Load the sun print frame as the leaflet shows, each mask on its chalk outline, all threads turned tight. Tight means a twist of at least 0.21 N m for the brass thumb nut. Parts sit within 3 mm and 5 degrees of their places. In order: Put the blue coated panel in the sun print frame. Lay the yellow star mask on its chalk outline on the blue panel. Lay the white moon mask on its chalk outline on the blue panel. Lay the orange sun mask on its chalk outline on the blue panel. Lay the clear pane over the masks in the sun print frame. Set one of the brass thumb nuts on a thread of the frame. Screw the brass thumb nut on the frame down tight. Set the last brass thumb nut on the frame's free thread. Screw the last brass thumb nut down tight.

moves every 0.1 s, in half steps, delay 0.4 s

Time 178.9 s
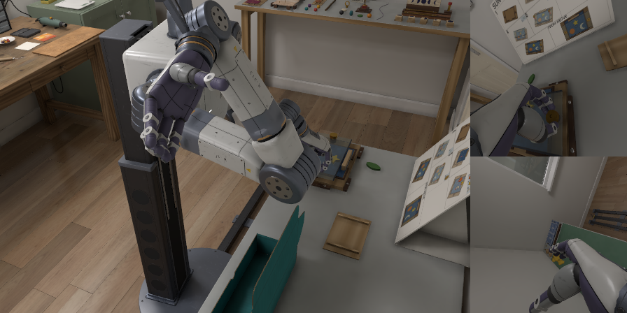C536 R483574374538495408423553465096t515488623i521606624m504606625r487607622l472604602e524636420 L562722533500600500400500500020t515471624i524436625m506437625r491460564l479461558e496706598

L500500500500606500500t500483496i498508498m500509497l500500498
L499500502499606502500t501482495i498509498m500510497r500499497l500499498
L499500502499606502500l500499498e579428529
L499502502499606502500t501483495i499509497r500499498
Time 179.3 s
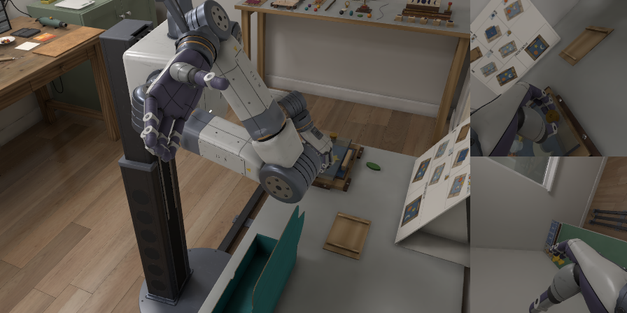C536 R483574374538495408423553465096t515488623i521606624m504606625r487607622l472604602e524636420 L562722533500600500421500562019t516471624i524436625m506437625r491460561l479460555e505696618

L500502500499606502500
L500502500500606500500r499499499l500499499
L500500500500608500500
L500500500500608500500
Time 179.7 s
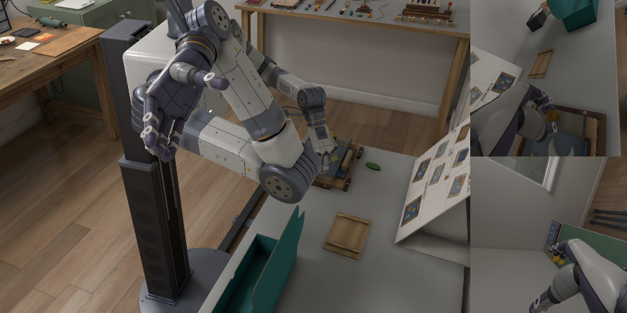C536 R483574374538495408423553465096t515488623i521606624m504606625r487607622l472604602e524636420 L562722533500600501483500598019t516470624i524436626m506436626r490459558l479459552e522679630

L500500500502608501500r500499499
L500500500502606501500
L500500500502602501500
L499500502500570500500
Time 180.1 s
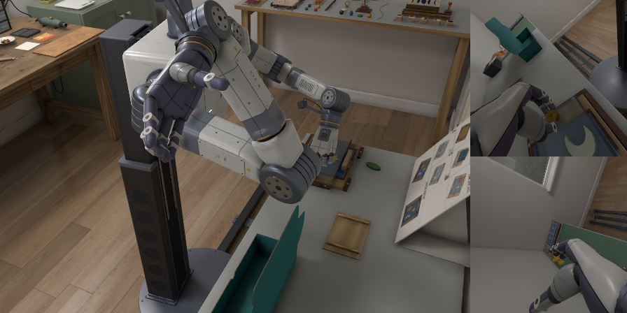C536 R483574374538495408423553465096t515488623i521606624m504606625r487607622l472604602e524636420 L562722533501600500553500585019t516470624i524436625m506437626r490458557l478458551e535676623

L499500502500528500500t500486496i498507498m500508497
L499500502500466500500t500495499i499503499m500503499
L499500502500416500500t500501500i500499500m500499500
L501500503500386500500t500503500i500497500m500497500
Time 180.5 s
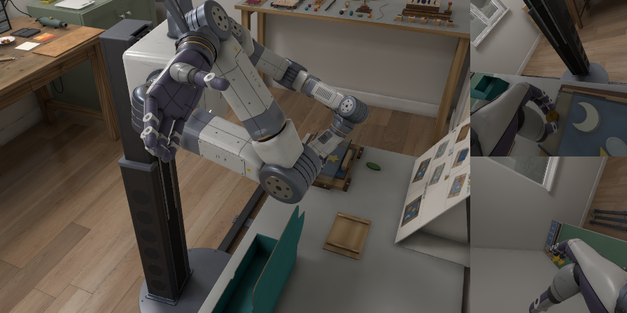C536 R483574374538495408423553465096t515488623i521606624m504606625r487607622l472604602e524636420 L562722533500600500595500531019t516471624i524436625m506437626r490457556l478458551e547676609

L502502501500378500500t501504500i500495500m500495500
L502500501498376499500t501506500i500493500m500492499r500502503l500500502e423494581
L500500500498376499500t500504500i500495500r500502506l500501503
L498498499498380499500m500497500r500502506l501503504e425502555
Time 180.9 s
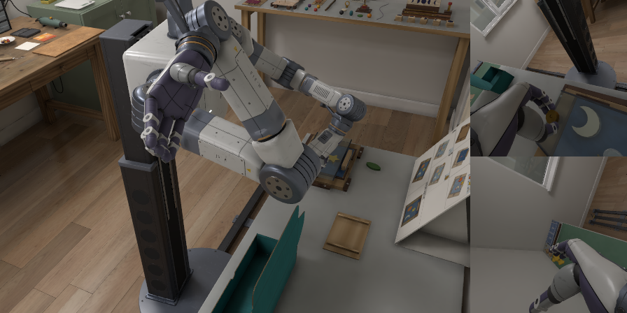C536 R483574374538495408423553465096t515488623i521606624m504606625r487607622l472604602e524636420 L562722533500600500582500557022t515472624i524435625m506435626r490457556l478458551e545677611

L499498497498382499500r500500503l501502505e415536523
L499498497497382497500m500501500r500500502l500500503e404564492
L501498498499380497500r500500502l500500503
L501496498499378497500e398598427
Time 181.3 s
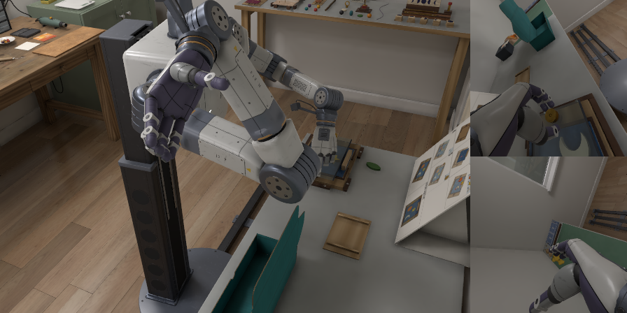C536 R483574374538495408423553465096t515488623i521606624m504606625r487607622l472604602e524636420 L562723533500600501512499599034t516478624i524429625m506428625r490459560l478459553e531676627

L503498499499376497500t499496500i500503500m500504500r500500503l501501502
L500498500501376498500t499495500i500504500m500505500
L500498500501378498500i500504500m500505500
L499496497501414498500t500495500i500504500m500505500
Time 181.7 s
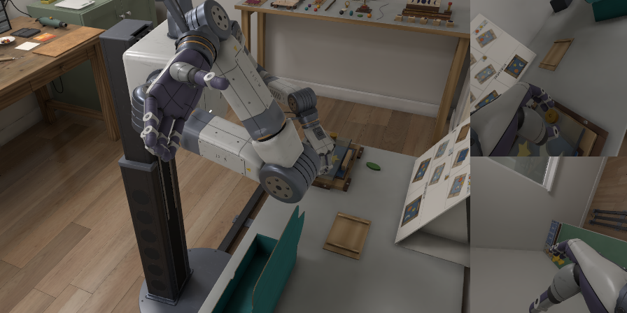C536 R483574374538495408423553465096t515488623i521606624m504606625r487607622l472604602e524636420 L562722533500600500437499578034t516478624i524428625m506428625r490460563l478460558e514686627

L501498498501458498500t500496500i500504500m500505500
Lt500495500i500504500m500505500
L501500503500498500500t501500500i500505500m500500499
Li499505500
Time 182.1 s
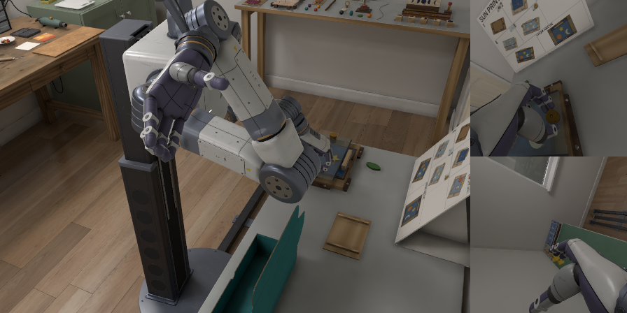C536 R483574374538495408423553465096t515488623i521606624m504606625r487607622l472604602e524636420 L562722533500600499400500507025t515473624i524432625m506433625r490460566l479461559e497704603

L500500500500516500500t501492498i499502499m500504499
L501502498500560500500t501485496i499504498m500507498r500500497l500499498e531468580
L500502500502600501500i499504498l501500497
L499500502500618500500t501484496i499506498m500506498r500500497
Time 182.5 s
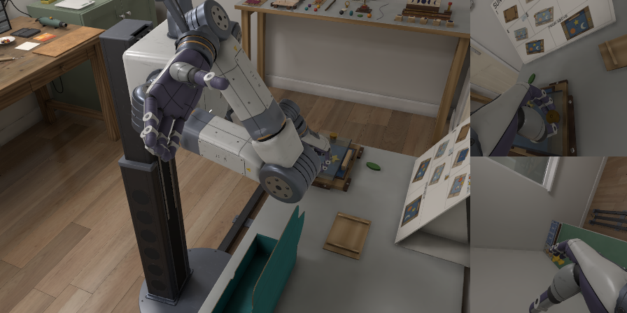C536 R483574374538495408423553465096t515488623i521606624m504606625r487607622l472604602e524636420 L562722533500600500400500498022t515473625i525436626m506436625r490460566l479461559e494707596

L500500500499620502500t501483495i499507498m500507497r500500497l501500498
L500500500499620502500t500482495i499508498m500508497r500500497l500500498
L500500500499620502500t500481494i499510497m500509497l500500498
L500500500497622501500r500500497l500500498e590424529
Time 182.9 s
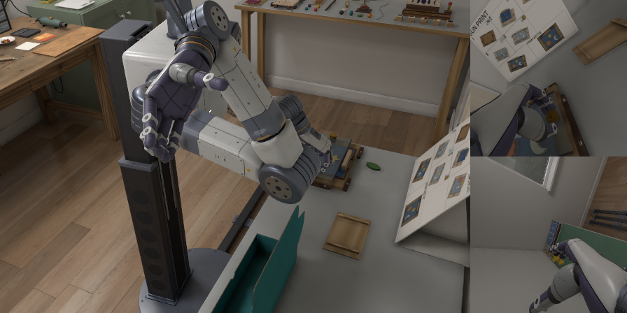C536 R483574374538495408423553465096t515488623i521606624m504606625r487607622l472604602e524636420 L562722533500600501409500542020t515471624i524436625m506437625r490460563l479461557e500701609

L500500500497622501500l500499498
L500500500499622502500r500499497l500499498
L500500500499622502500
L500500500499624502500
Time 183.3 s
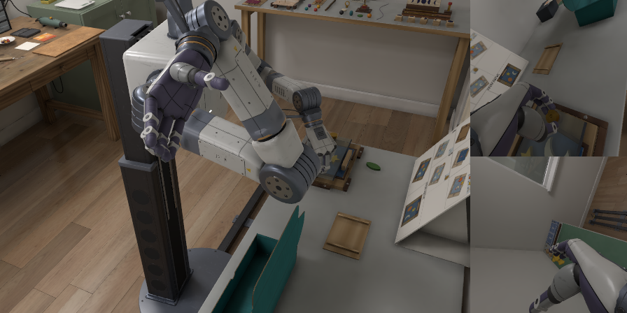C536 R483574374538495408423553465096t515488623i521606624m504606625r487607622l472604602e524636420 L562722533500600501470499595019t515471624i524436625m506437625r490460560l479461555e518682629

L500500500500622500500m499510496r500499499l500499499
L500500500500622500500t500486496i498507498m499508497
L500500500502606501500t500487496i498506498l500499499
L500498500502562501500t500486496i498507498r499499499l500499499
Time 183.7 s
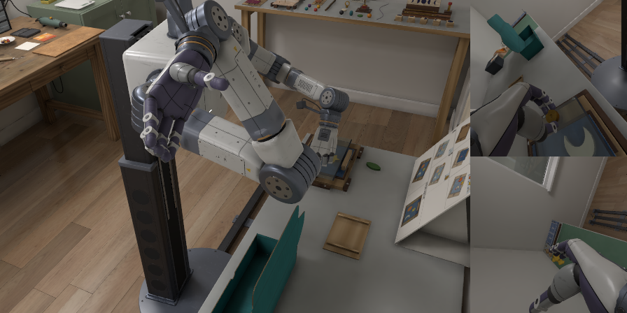C536 R483574374538495408423553465096t515488623i521606624m504606625r487607622l472604602e524636420 L562722533500600500550500586019t515471624i525436625m507437625r490459557l479460552e534676624

L500500500500504500500t500491498i499504499m500505498r500499499
L500500500500444500500t500498500i500501500m500501500r500500501l500500501
L500500500500402500500t500502500i501498500m500498500r500501501l500501501
L500500500500382500500t500503500i501496500m500496500
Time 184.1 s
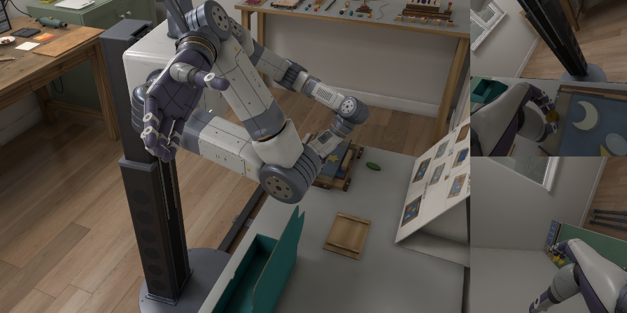C536 R483574374538495408423553465096t515488623i521606624m504606625r487607622l472604602e524636420 L562722533500600500596500528019t515471624i524436625m506437625r490458557l478459551e547677608

L499500502500378500500t501506500i500493500m500492500r500501501l500501501
L500500500498376499500m500492500r500500502l500500503e422494578
L500500500498378499500i499497500m500495500r500501506
L498498499498382499500t500501500m500499500l501501503e427508545
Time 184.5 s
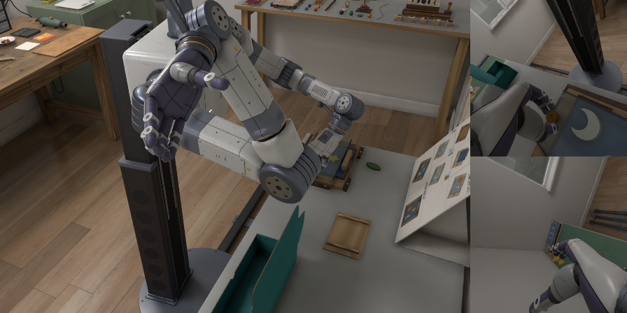C536 R483574374538495408423553465096t515488623i521606624m504606625r487607622l472604602e524636420 L562722533500600500577500564023t514473625i524435625m506436625r490459557l478459552e544677613

L498498499499382497500r500500503l501501502
L499498497499380497500r500500502l500500502e415558491
L501498498499378497500r500500502l500500502
L501498498498378499500
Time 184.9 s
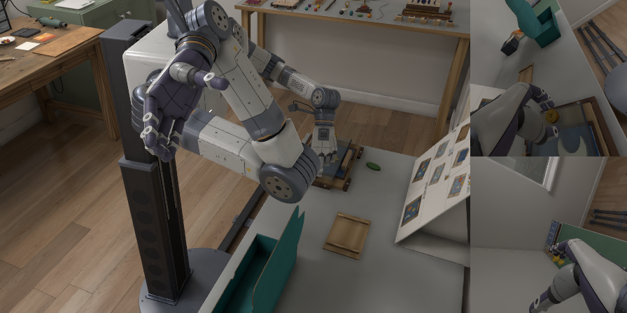C536 R483574374538495408423553465096t515488623i521606624m504606625r487607622l472604602e524636420 L562722533500600501505499600035t515478625i524429625m506428625r490460561l478459555e530676627

L501500498499376497500t500494500i500505500m501505500r500500502l501501503
L501500498501376498500
L500498500503390499500t500494500m500505500
L498498499502432501500t500499500i500505500m500505500
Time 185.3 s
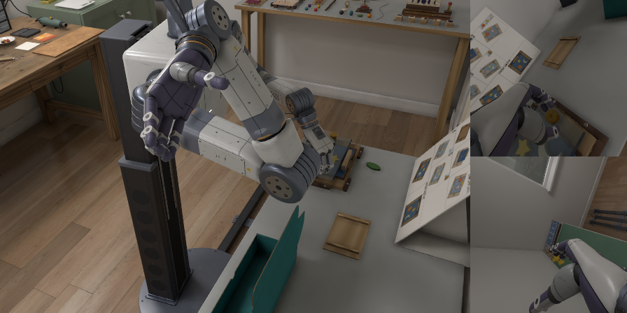C536 R483574374538495408423553465096t515488623i521606624m504606625r487607622l472604602e524636420 L562722533500600500431500572034t515478625i524429625m506428625r490460564l478460557e514686627

L498498499501472498500i500505500m500505500
Li500505500m500505500
Lm500500499
L500502500502502501500t501491498m500503498l500500499
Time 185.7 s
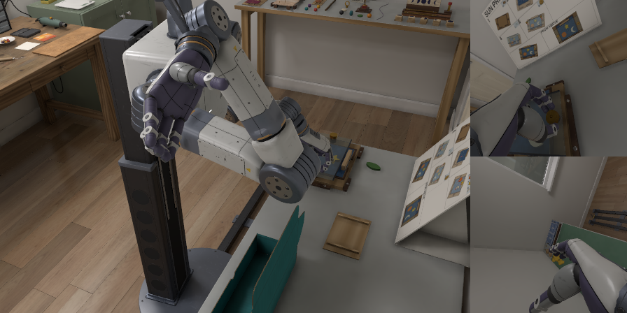C536 R483574374538495408423553465096t515488623i521606624m504606625r487607622l472604602e524636420 L562722533500600499400500503025t514474625i524434625m506434625r490460566l479461560e499704603

L500502500502532501500t501484496i499505498m499506497r500500497l500500497
L500502500502576501500t501482495i499506497m499508497l501500497
L501500503500608500500t501486496i499506498r500500497
L501500503499618502500t501484496i499507498r500500497l501499498
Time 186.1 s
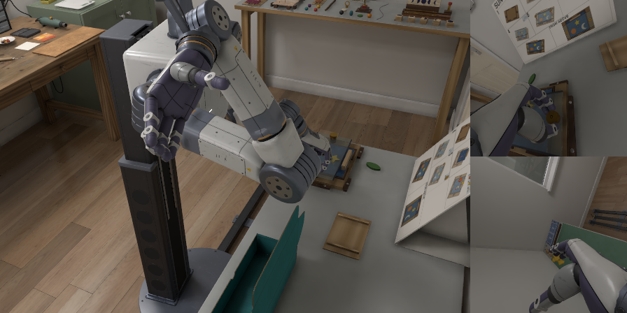C536 R483574374538495408423553465096t515488623i521606624m504606625r487607622l472604602e524636420 L562722533501600500400501497023t515474625i524437626m507436626r490460566l479461560e497706599

L502500501499620502500t500483495i498508498m500508497l500500498
L502500501497620501500t499482494i498509497m500509497r500500497l500500498
L502498501497618501500r500500497l500500498
L504498502497616501500l500499498
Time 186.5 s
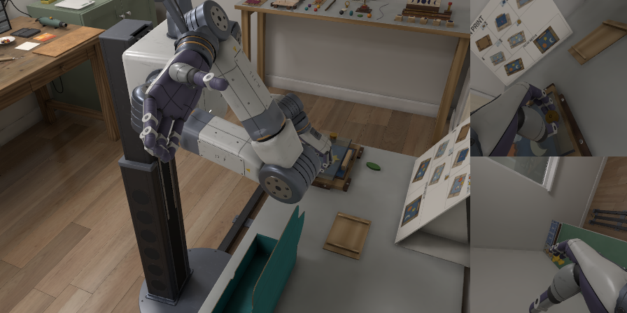C536 R483574374538495408423553465096t515488623i521606624m504606625r487607622l472604602e524636420 L562722533500600501412500548019t516471624i524437625m506437625r490460563l479461557e503699613

L504500502500616500500r500499497l500499498e576468484
L502500501500616500500
L501498498497592501500
L501498498497550501500t499483495l500499499
